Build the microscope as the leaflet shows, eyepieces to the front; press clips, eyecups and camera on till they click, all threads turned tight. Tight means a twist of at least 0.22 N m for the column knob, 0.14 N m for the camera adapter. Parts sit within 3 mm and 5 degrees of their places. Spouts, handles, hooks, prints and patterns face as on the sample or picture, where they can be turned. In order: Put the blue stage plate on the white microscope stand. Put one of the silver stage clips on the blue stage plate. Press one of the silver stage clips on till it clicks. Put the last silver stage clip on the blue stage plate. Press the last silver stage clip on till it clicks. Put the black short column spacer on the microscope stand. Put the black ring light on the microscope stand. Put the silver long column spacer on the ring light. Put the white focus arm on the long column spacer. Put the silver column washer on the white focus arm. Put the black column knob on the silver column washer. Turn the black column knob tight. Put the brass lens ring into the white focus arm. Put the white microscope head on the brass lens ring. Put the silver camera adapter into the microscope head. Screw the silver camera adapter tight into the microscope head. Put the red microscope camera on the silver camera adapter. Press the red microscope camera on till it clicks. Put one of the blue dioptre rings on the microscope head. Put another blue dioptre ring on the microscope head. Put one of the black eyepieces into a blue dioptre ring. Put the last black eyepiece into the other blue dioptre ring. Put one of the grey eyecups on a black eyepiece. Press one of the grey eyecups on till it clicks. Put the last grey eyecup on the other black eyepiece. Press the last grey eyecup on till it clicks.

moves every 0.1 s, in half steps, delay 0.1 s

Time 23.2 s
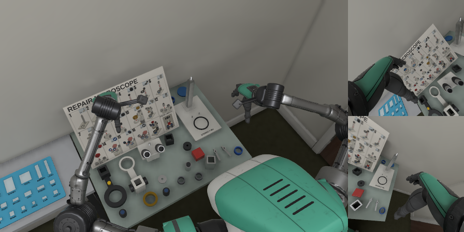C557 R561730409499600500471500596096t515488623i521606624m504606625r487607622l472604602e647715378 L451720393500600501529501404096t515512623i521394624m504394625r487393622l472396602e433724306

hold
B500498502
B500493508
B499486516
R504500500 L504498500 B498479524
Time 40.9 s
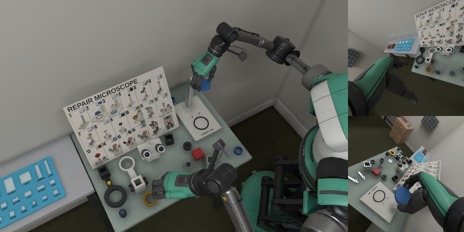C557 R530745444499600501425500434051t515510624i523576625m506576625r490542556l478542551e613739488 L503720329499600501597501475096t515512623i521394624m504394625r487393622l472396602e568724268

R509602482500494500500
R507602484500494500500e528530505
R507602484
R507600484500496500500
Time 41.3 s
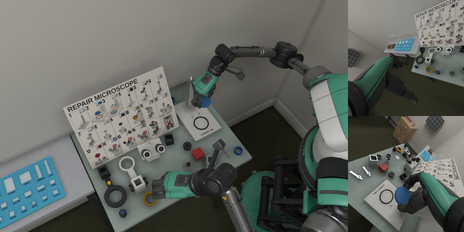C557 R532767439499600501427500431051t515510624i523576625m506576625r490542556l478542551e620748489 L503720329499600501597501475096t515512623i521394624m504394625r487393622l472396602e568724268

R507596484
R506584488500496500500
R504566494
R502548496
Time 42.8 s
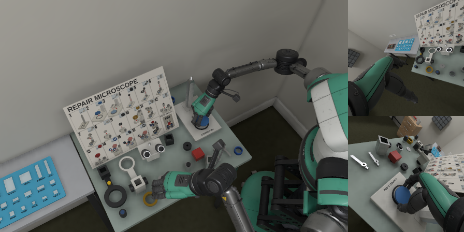C557 R533795436499600501429500429051t515510624i523576625m506576625r490542556l478542551e625757488 L503720329499600501597501475096t515512623i521394624m504394625r487393622l472396602e568724268

R496508496
R498506498
R498506498
R500504500
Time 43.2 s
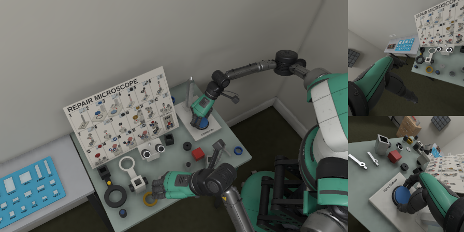C557 R532797435498600500429498429051t515510624i523576625m506576625r490542556l478542551e624758487 L503720329499600501597501475096t515512623i521394624m504394625r487393622l472396602e568724268

R500502502
R500500502
R500500500
R500500498
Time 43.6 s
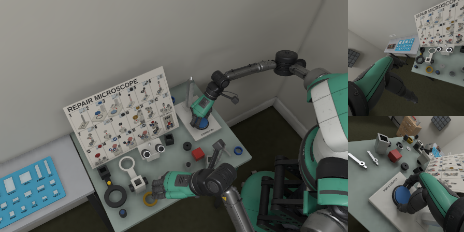C557 R532798435498600500429498429051t515510624i523576625m506576625r490542556l478542551e624758487 L503720329499600501597501475096t515512623i521394624m504394625r487393622l472396602e568724268

hold
R502500500
hold
hold
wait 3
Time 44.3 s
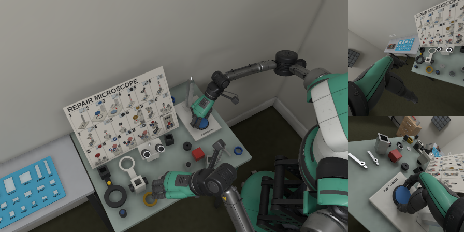C557 R532798435498600500429498429052t515509624i523576625m506576625r490542556l478542551e625758487 L503720329499600501597501475096t515512623i521394624m504394625r487393622l472396602e568724268

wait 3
Rt500505500i500497500m500497500
Rt500501500i500499500m500499500
Rt500499500i500501500m500501500
Rt500499500i500502500m500502500
Rt500498500i500503500m500503500
Rt500497500i500503500m500503500
Rt500494500i500510500m500512500r500500503l500499502
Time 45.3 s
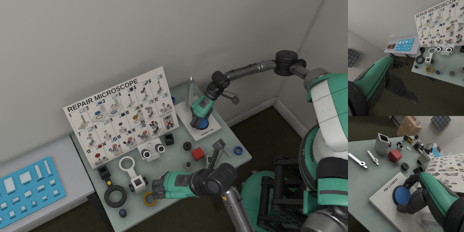C557 R532798435498600500429498429055t515508624i523578625m506578625r490542556l478542551e625758487 L503720329499600501597501475096t515512623i521394624m504394625r487393622l472396602e568724268

Rt500497500m500513500r500499504l501497503
Rt500501500m500507500r500497505l500498505
Rt500502500r500499506
Rm500498500l500500502
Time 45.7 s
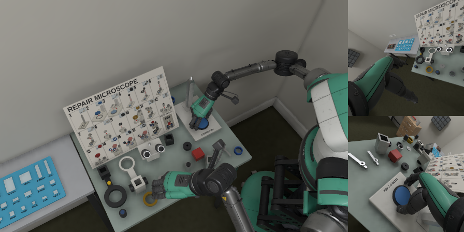C557 R532798435498600500429499429069t515505624i523588626m506590625r490540561l478539555e625758487 L503720329499600501597501475096t515512623i521394624m504394625r487393622l472396602e568724268

Rr500501503l501500502
Rr500500502
Rr500500502l500500502
Rl500500502
R500496500
R500492500
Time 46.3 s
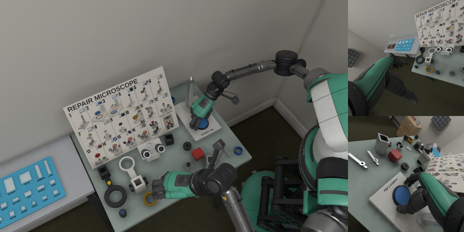C557 R532798435498600500429499429068t515505624i523588625m506588625r490540566l478539559e625758487 L503720329499600501597501475096t515512623i521394624m504394625r487393622l472396602e568724268

R502482500
R502468502
R511458516500502500500
R524452539500506500500
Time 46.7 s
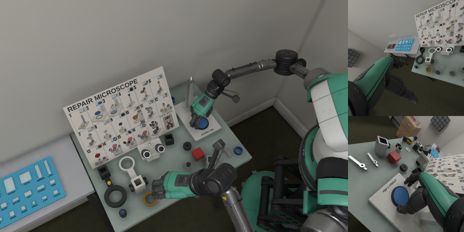C557 R532794435498600500429498429068t515505624i523588625m506588625r490540566l479539560e624757488 L503720329499600501597501475096t515512623i521394624m504394625r487393622l472396602e568724268

R534450561500510500500e549460530
R543448570500514498500
R543446570498514498500
R541450566498512498500
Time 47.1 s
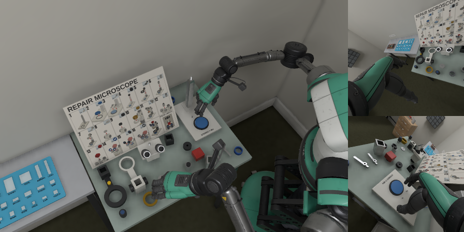C557 R539784446498600500424498434068t515505624i523588625m506588625r490540566l479539560e634749493 L503720329499600501597501475096t515512623i521394624m504394625r487393622l472396602e568724268

R532458559500510498500
R526468545500508498500
R517478529
R511488518500502498500
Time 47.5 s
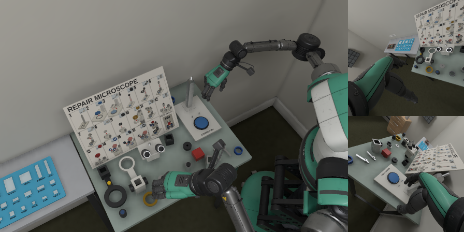C557 R546775459499600499420498441068t515505624i523588625m506588625r490540566l479539560e644742496 L503720329499600501597501475096t515512623i521394624m504394625r487393622l472396602e568724268

R504494508
hold
R500500500
hold
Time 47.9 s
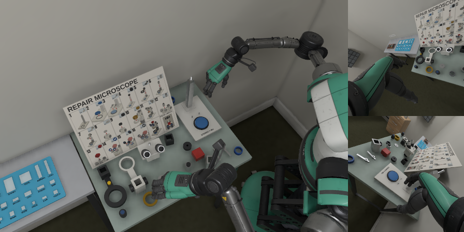C557 R547773461499600499419499441068t515505624i523588625m506588625r490540566l479539560e646740497 L503720329499600501597501475096t515512623i521394624m504394625r487393622l472396602e568724268

hold
B500502497
B501507489
B501514478
B502521466
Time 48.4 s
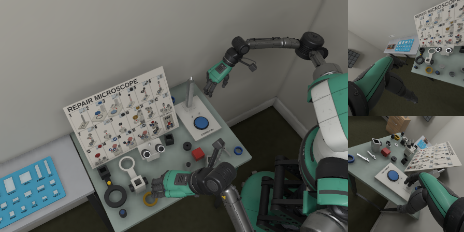C557 R549773462499600499418499442068t515505624i523588625m506588625r490540566l479539560e647740496 L503720330499600500597501474096t515512623i521394624m504394625r487393622l472396602e566724268

B503527454
B505533444
B506539437
B506543430
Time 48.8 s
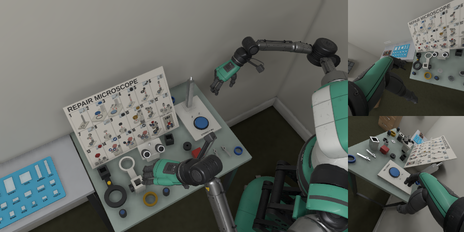C557 R557773464499600499412499453068t515505624i523588625m506588625r490540566l479539560e660740485 L495720339499600501592501462096t515512623i521394624m504394625r487393622l472396602e550724269

B507545425
B507547422
B508548421
B507547422
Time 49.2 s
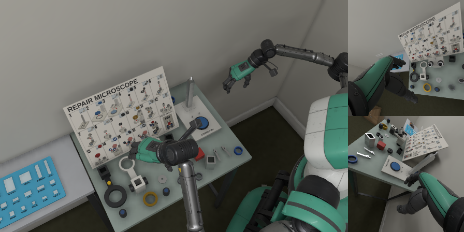C557 R572773464499600500404499474068t515505624i523588625m506588625r490540566l479539560e677740463 L484720356500600501582501442096t515512623i521394624m504394625r487393622l472396602e523724276

B507545425
B506542430
B506538436
B505533444
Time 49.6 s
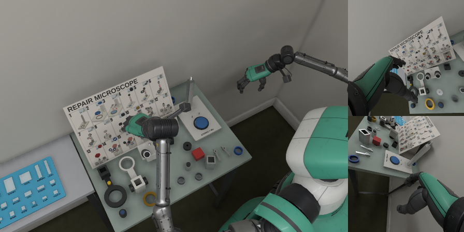C557 R586773462499600500400499493068t515505624i523588625m506588625r490540566l479539560e689740437 L478720374500600501569501427096t515512623i521394624m504394625r487393622l472396602e498724290

B504528454
B502522465
B501514477
B500507488
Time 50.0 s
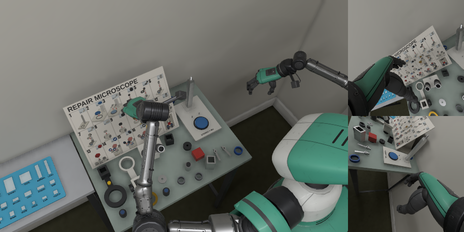C557 R597773459499600500401499510068t515505624i523588625m506588625r490540566l479539560e694740420 L475721390500600501556501417096t515512623i521394624m504394625r487393622l472396602e483724301

B501505496
B501511499
B503522498
B504534497
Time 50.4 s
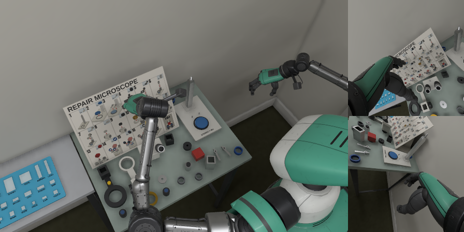C557 R598773458499600500401499512068t515505624i523588625m506588625r490540566l479539560e693740417 L475720392500600501554501416096t515512623i521394624m504394625r487393622l472396602e480724303

B505544496
B505552495
B507558493
B507563493
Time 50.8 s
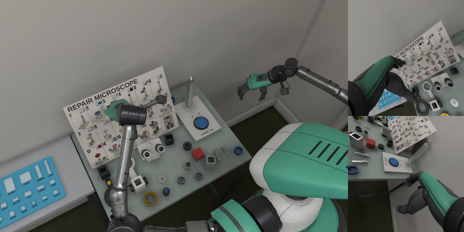C557 R583773450499600500401499513068t515505624i523588625m506588625r490540566l479539560e678740408 L459720385500600501553501415096t515512623i521394624m504394625r487393622l472396602e464724296

B508566493
B508567493
B508566493
B507564493
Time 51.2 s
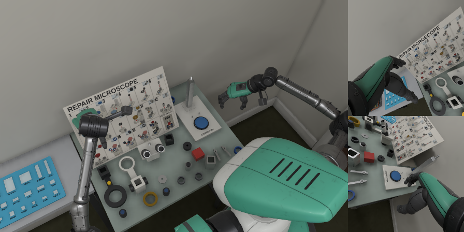C557 R560773438499600500401499516068t515505624i523588625m506588625r490540566l479539560e655740394 L435720376500600501551501414096t515512623i521394624m504394625r487393622l472396602e438724287

B507560493
B506554494
B505547495
B504538496
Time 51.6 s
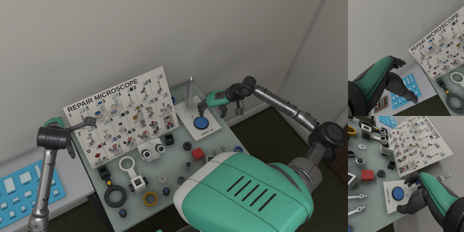C557 R541773429499600500402499517068t515505624i523588625m506588625r490540566l479539560e633740382 L415721369500600501549501413096t515512623i521394624m504394625r487393622l472396602e414724279

B503528497
B502517498
hold
hold
